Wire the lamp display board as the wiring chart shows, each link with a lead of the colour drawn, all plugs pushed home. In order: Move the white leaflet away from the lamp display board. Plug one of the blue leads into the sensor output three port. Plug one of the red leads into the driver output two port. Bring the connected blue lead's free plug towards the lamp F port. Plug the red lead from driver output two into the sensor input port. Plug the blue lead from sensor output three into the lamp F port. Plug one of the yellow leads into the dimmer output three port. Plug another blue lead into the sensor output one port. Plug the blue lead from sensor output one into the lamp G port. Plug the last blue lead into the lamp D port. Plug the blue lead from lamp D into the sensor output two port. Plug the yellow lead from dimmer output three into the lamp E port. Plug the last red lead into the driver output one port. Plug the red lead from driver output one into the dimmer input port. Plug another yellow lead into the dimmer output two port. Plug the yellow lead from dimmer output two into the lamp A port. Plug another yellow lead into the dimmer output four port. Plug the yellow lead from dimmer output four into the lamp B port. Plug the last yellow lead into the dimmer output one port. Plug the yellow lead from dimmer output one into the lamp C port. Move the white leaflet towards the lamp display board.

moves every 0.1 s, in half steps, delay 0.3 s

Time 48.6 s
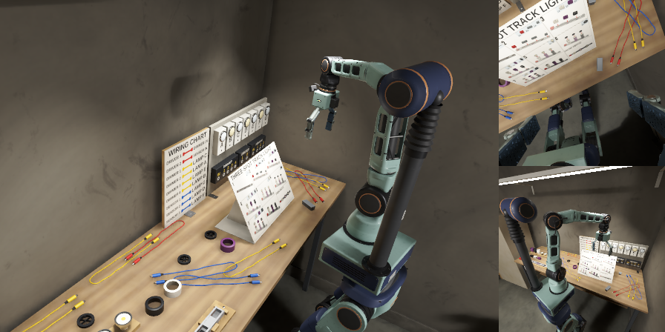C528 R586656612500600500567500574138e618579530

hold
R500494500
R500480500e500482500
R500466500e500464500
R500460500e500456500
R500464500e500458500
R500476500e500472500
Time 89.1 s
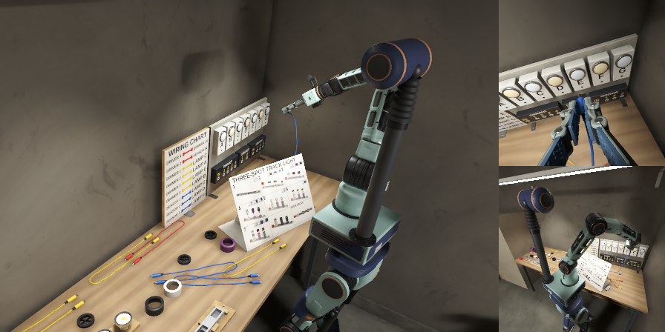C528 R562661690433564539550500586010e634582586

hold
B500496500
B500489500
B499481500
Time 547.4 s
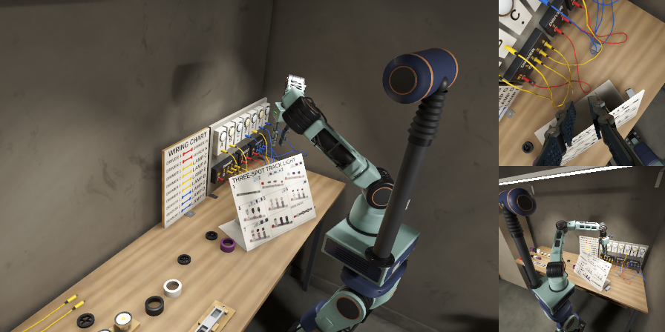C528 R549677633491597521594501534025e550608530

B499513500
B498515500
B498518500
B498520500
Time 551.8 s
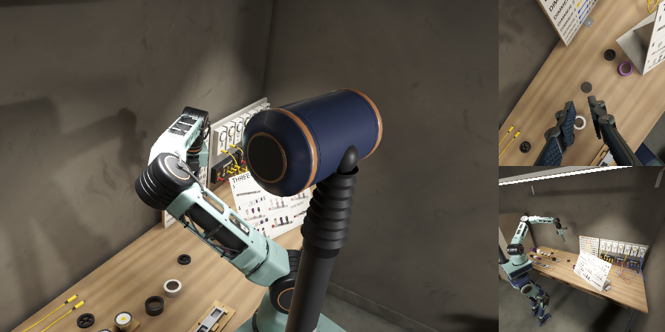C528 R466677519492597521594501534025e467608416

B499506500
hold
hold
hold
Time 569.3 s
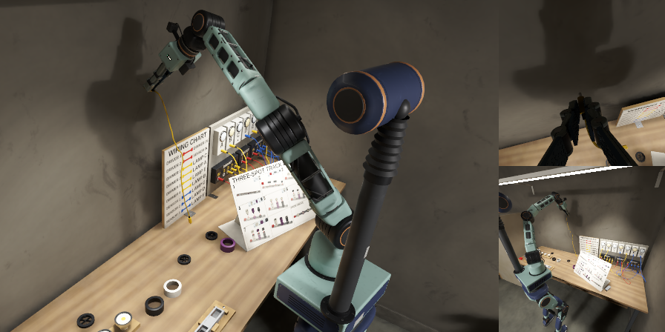C528 R437596539440572535550500586010e527589455

B502490500
B501494500
hold
hold
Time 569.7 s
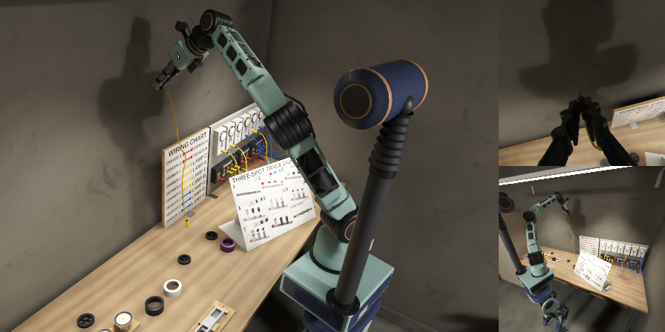C528 R442596546440572535550500586010e532589462

hold
hold
hold
hold
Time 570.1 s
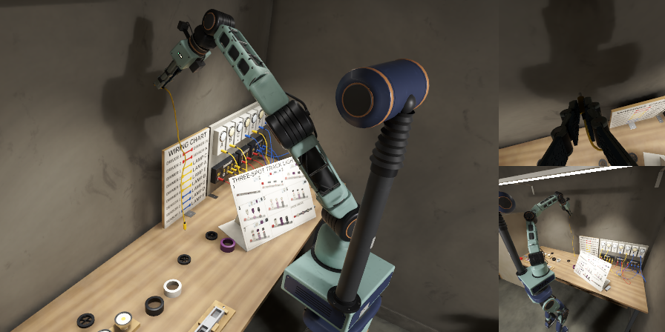C528 R442596547440572535550500586010e533589463

hold
hold
hold
hold
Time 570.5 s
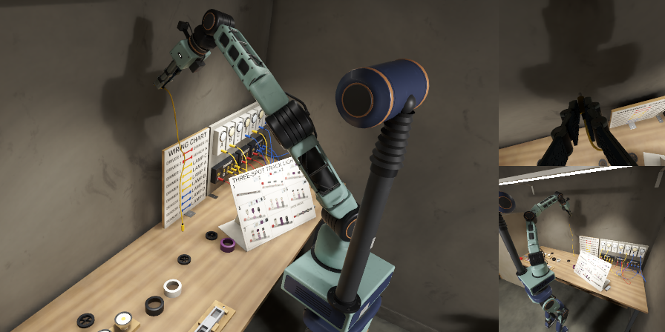C528 R442596547440572535550500586010e533589463

hold
hold
hold
hold
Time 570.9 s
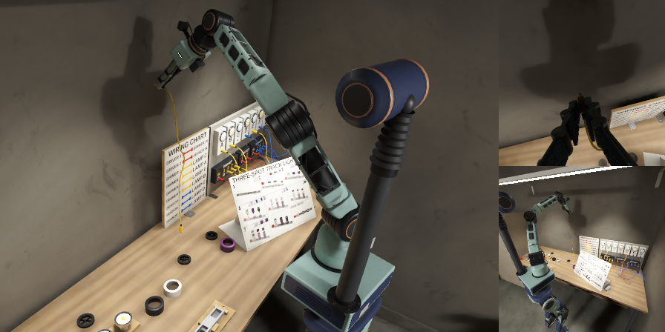C528 R442596547440572535550500586010e533589463

hold
hold
hold
hold
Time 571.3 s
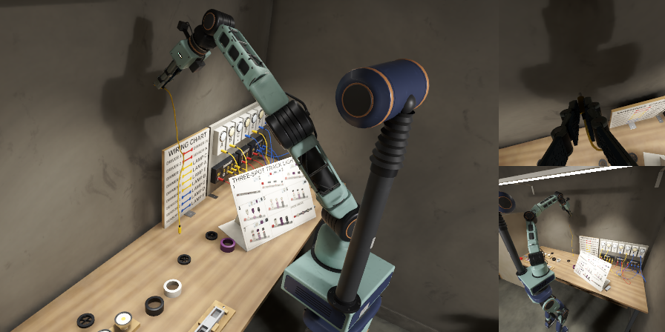C528 R442596547440572535550500586010e533589463

hold
hold
hold
hold
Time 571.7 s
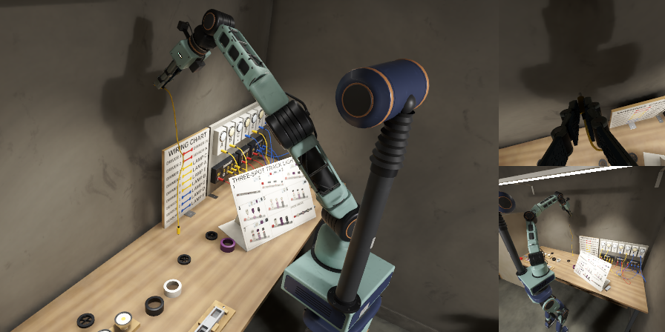C528 R442596547440572535550500586010e533589463

hold
hold
hold
hold
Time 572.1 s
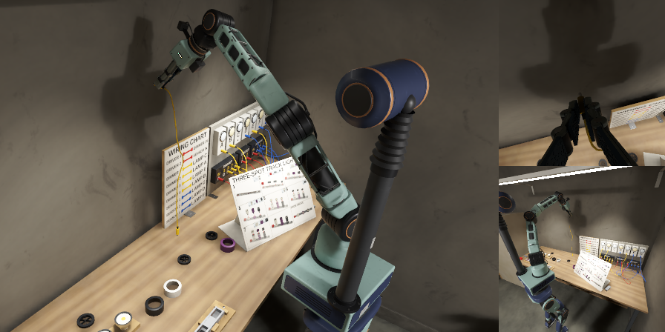C528 R442596547440572535550500586010e533589463

hold
hold
hold
hold
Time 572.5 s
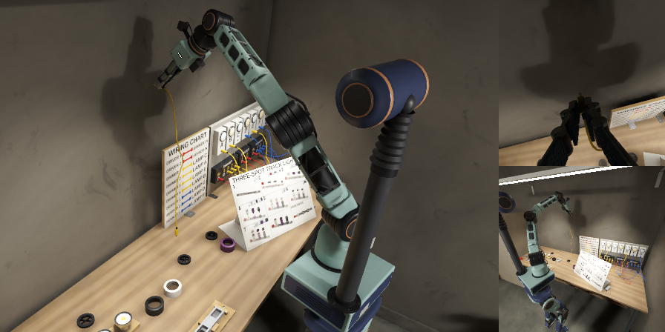C528 R442596547440572535550500586010e533589463

hold
hold
hold
hold
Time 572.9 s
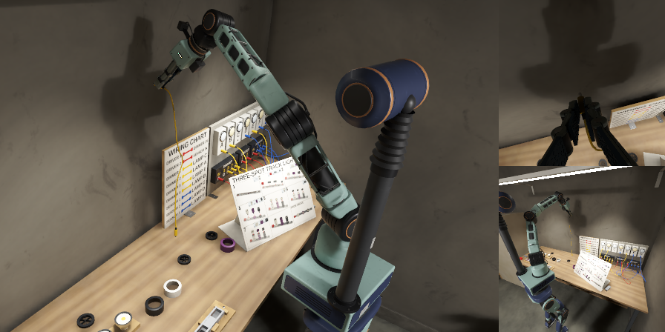C528 R442596547440572535550500586010e533589463

hold
hold
hold
hold
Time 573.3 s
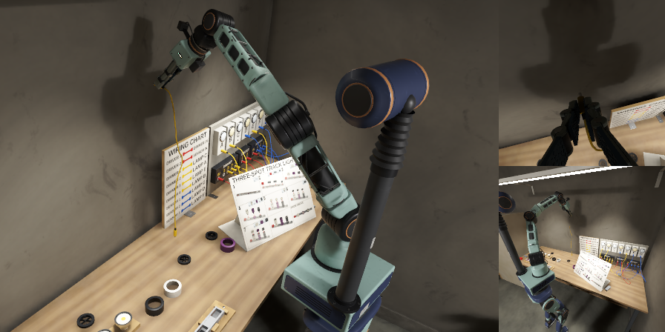C528 R442596547440572535550500586010e533589463

hold
hold
hold
hold
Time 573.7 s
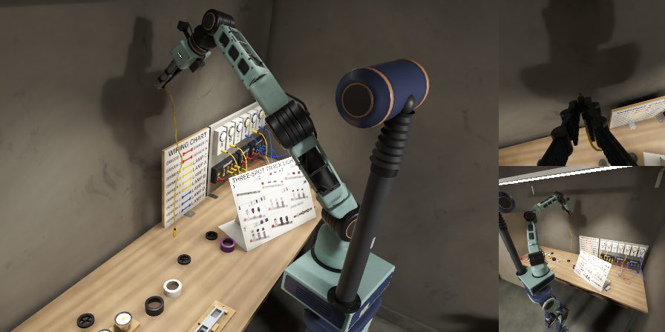C528 R442596547440572535550500586010e533589463

hold
hold
hold
hold
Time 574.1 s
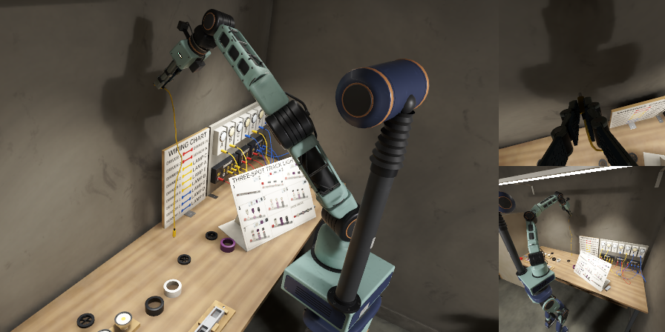C528 R442596547440572535550500586010e533589463

hold
R499504504
R500506510
R503510519
